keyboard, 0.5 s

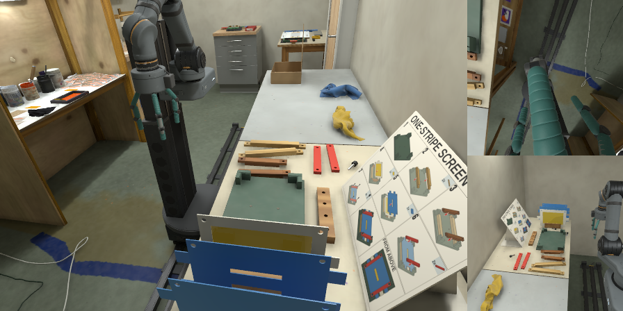R -267 384 825, -2 100 1, -65 -1 -76, 124. Base. Camera 572, -4 52 85, 100 7 0

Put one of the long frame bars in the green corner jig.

> d114 f35 w40 i6 e15 l14 x65
